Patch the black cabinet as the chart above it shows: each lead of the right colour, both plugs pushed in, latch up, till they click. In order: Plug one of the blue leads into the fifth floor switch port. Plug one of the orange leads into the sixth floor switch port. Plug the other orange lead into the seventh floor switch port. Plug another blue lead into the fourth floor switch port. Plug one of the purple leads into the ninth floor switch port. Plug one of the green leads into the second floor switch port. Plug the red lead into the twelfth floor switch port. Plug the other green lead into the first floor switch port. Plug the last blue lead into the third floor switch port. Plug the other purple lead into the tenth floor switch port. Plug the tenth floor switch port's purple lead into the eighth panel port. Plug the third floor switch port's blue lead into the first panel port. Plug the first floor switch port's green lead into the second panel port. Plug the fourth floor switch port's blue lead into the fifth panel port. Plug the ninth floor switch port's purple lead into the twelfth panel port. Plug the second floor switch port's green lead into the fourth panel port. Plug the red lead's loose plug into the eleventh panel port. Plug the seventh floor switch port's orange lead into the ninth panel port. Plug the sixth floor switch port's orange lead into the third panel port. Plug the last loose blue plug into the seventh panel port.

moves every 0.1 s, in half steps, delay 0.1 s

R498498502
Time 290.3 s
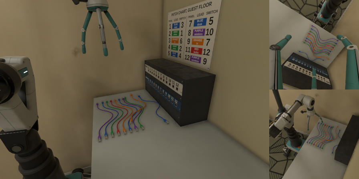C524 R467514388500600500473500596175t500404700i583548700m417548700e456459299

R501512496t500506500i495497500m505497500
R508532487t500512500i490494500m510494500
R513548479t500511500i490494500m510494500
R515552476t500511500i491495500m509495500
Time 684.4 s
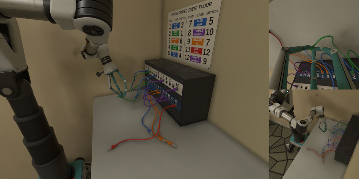C524 R477581424539591485547494588007t500479699i504501700m496500700e472483353

R494460546496456487500e501464520
R496458544496456487500
R500460542496456487500
R505458539498454486500
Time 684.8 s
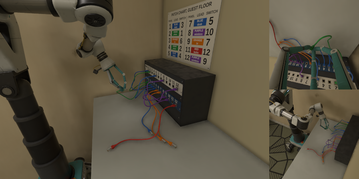C524 R477574432548587495522494597007t500479699i504501700m496500700e472478357

R511458536500454486500
R518458533500454486500
R522460531500454486500
R524460531502456486500e506462471
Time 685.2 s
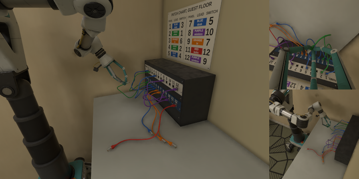C524 R480567439555583508494494600007t500479699i504501700m496500700e472472355

R526460530504456486500
R535462529504454488500
R544466530504454488500
R567476529503454490500
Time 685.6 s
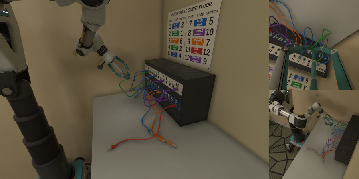C524 R486561445556579525468493594007t500479699i504501700m496500700e473466349

R585486531503456492500e501486450
R599496529503462496500e499488460
R603504528502466498500e500492472
R597512527502474500500
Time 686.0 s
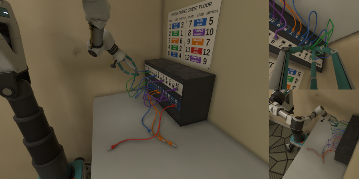C524 R502560451551577539446494584007t500479699i504501700m496500700e473464342

R588516524502482500500
R570522519500490500500
R553522515e503530506
R531514510e502528502
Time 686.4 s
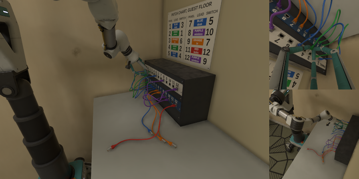C524 R514563455548577543440493579007t500479699i504501700m496501700e473465342

Re503520496
hold
hold
hold
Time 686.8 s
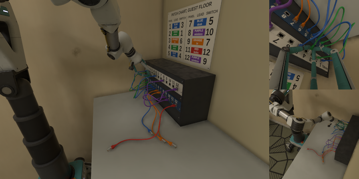C524 R517564455547577543439493579007t500479699i504501700m496501700e473468343

hold
R501496506497506504500
R505496509495514507500
R506494513492520511500
R506494513490522513500
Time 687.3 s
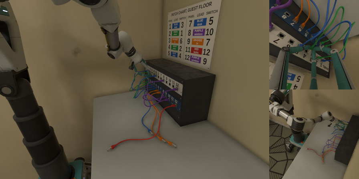C524 R518564456547578541442493581007t500479699i504501700m496501700e473467345

R507496509
R508498503
R506504497
R507506493
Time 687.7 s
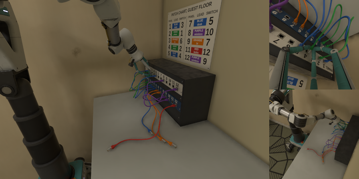C524 R519564457546582533450494586007t500479699i505501700m497501700e473465351

Rt500509497i482492492m516492492
R503502496t500511497i480491491m517491491
Rt500512496i478490490m518490490
Rm518490491
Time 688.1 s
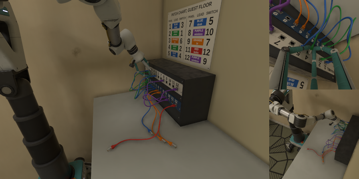C524 R520565456546582533450494587006t500479698i506500700m498501699e473465350

Rt500510498i481492492m515491493
Rt500507498i484493493m512493494
R494498501502500498500
R488496500506496497500t500508498
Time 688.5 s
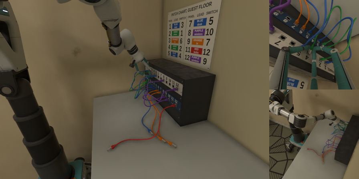C524 R520565456546582533450494587007t500479698i506500700m498501699e473465350

R482496500511494495500
R482496500515492494500m513493494
R484496500513492494500e503518464
hold
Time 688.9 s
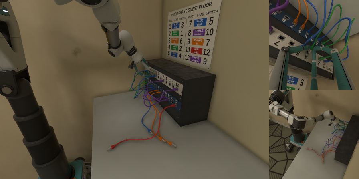C524 R518565456547579538448490585007t500479698i506500700m498501699e473468346

R494496501504496499500
hold
hold
hold
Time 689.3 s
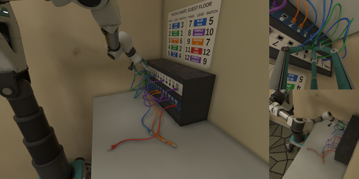C524 R517564456547577543445488583007t500479698i506500700m498501699e473469343

R500494500505510511500
R500492498509518521500
R502490500510518519500
hold
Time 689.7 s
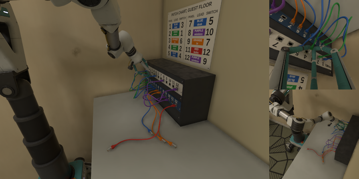C524 R518564456544579542452481586007t500479698i506500700m498501699e473468342

R498496502
hold
hold
R503496504489504507500
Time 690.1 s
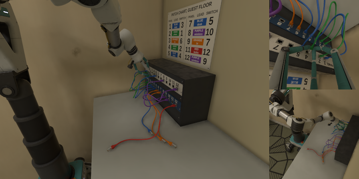C524 R518564456543580542455479587007t500479698i506500700m498501699e473468342

R507494509482508514500
R508492513482508512500
R507498509t500509498i483493493m514493494
R506504499
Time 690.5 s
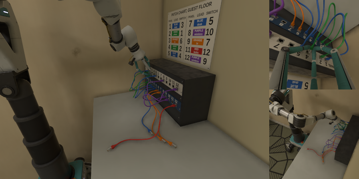C524 R519564456540585534459484590007t500479698i505500700m498501699e472463350

R505506493
R503504492
Rm514492493
hold
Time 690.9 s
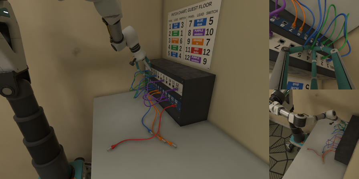C524 R520565455540586533459484590007t500479698i505501700m498501700e473463350

Rt500507498i484493493m513493494
hold
hold
hold
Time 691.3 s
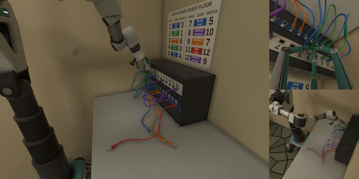C524 R520565455540586533459484590007t500479698i506501700m498501699e473463350

R500500502503506504500
R499500504507512507500
R501498504509518507500
R501496506509520505500t500508498
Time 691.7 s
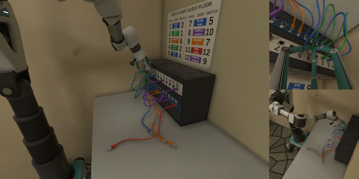C524 R520565456539586534465480591007t500479698i506501700m498502699e473464350

R501488510506526503500
R500482512502530502500m513492494e496494528
R500482512500520500500t500509498i481492492m514491493
R503486508502506498500t500511497i479491491m516490492
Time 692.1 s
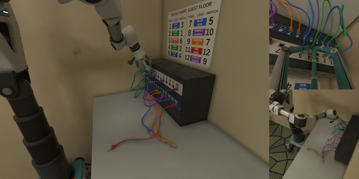C524 R521563457542586530478477595007t500479698i506500700m498501699e473465351

R503492504503500496500t500512497i478490490m518490491
R504494503503502496500
R503494504503504494500
R503494506503506494500
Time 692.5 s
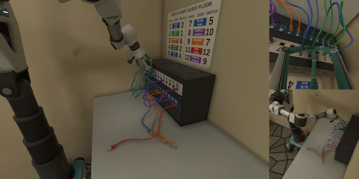C524 R521562457543585530480476595006t500479698i506500700m499500699e472464352

hold
hold
hold
R501496504
hold
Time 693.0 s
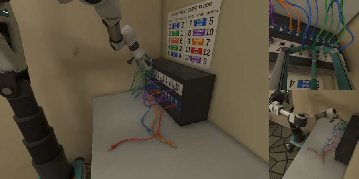C524 R522562457546584530482476595006t500479698i506500700m499500699e472465353

hold
Rt500495500i499503500m496504501
Rt500495499i499503499
hold
Rt500493500
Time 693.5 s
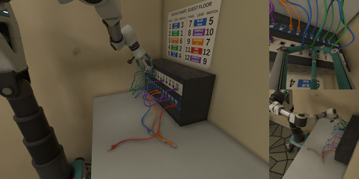C524 R522562457546584530482476595012t500475698i506503700m495503700e472465353

Rt500495501m499501499
R498498502m499501499
Rm499501499
Rt500500501m498501500
Rm498501501
Rt500501501m498501502
Rm499500502
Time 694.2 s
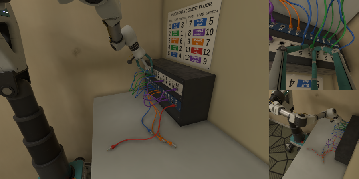C524 R522562458546583530481476595016t500471699i506503699m494503700e472465353

Rt500500499
Rt500499498
Rt500499499
R498498502496496499500m500500499
R496498503488488500500m499500499
R493496505481482504500t500500501m498500499
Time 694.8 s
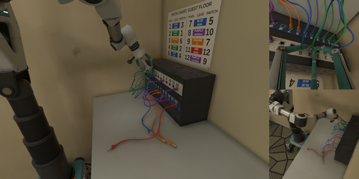C524 R522562458546583530481476595016t500470698i506503699m495503700e472465353

R493496507477478503500t500499501m498501499
R493496507479482503500
R493498505488488502500m500501500
R496498501m501500501
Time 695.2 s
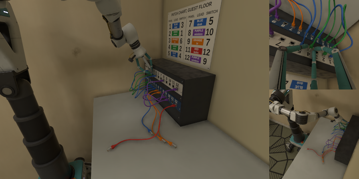C524 R522561458541588525469487594017t500470699i506503699m493504699e471461358

Rm502499501
hold
hold
R488500496492494499500t500502501i498499501m503498500
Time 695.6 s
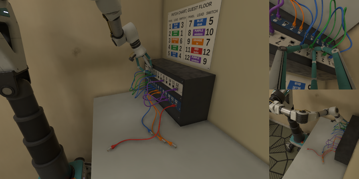C524 R521562458540588525468488594017t500470699i506503699m494503700e471461358

R481504491486486500500t500504500i496498500m504498499
R476506487480482499500t500505500m503498500
R476508487480482501500t500505500
R481504491486488500500t500504500m503499499
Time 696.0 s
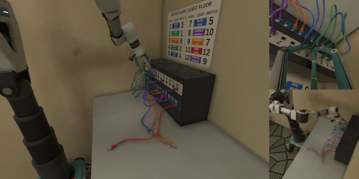C524 R519563456539590521461496592012t500474699i505502700m495502701e470459360

Rt500505500
R494498499496498499500t500505500
Rt500504500
Rt500505500
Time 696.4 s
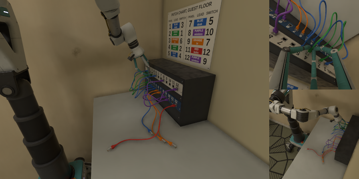C524 R517563455538591518458500591007t500481699i505501700m495502700e470458361

Rt500505500
R498498500t500505500
Rt500501500
Rt500512495i483491492m517491492
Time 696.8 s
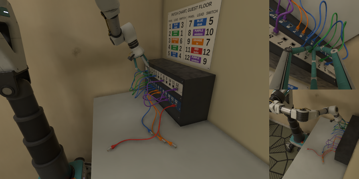C524 R517563455538591517458500591005t500485700i505502700m495502700e470458361

Rt500520492i474486486m527486486
hold
R500498502
R501498504
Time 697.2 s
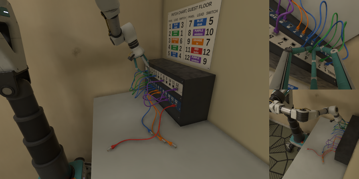C524 R517563455538591517458500591001t500486699i504501699m497501699e470458361

R505498507
R509498507t500522491i470484484m529484484e497498508
R513496508t500526489i466482480m534482480e499502510
R517496506t500530487i461479476m538479476e499504506
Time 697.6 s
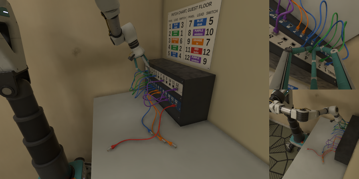C524 R518564455538591517458500591001t500487698i504501699m497501699e470458362

R519496507t500533485i457477472m542477472e499506504
R521496507t500537482i453475468m546475468
R523494509t500538481i451474465m547474466
R527494510t500535483i454475468m544475469
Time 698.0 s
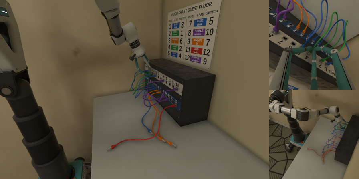C524 R519563455537591517458500591000t500487698i504501699m498501699e470459363

R523496507t500530486i459478474m539478475
R522494505t500525490i465481480m533482481
Rt500520493i471485485m527485486
R514496504t500515495i477488489m521489490
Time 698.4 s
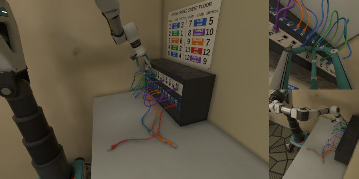C524 R520563456537591517458500591000t500487698i504501699m498501698e470460364

R508498503t500511496i482491492m516491493
R502498500t500512496i481490491m517490492
R498498500t500514496i479489491m519490491
R496498499t500515495i478489490m521489490
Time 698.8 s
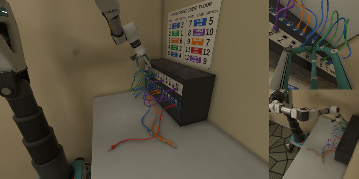C524 R520563456537591517458500591002t500486698i504501699m497501699e470459363

R496498499t500516495i477488489m522488489
R496498499t500517494i476487488m524487488
Rt500518493i474487487m525487487
Rt500520493i473486486m526486486
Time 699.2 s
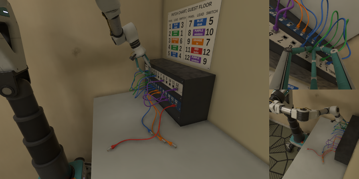C524 R519563456538591517458500591002t500486698i504501699m497501699e470459362

Ri472485485m527485485
Rt500522492i471485485m529485485
Ri469484483m530484483
Rt500523491i468483483m531483483
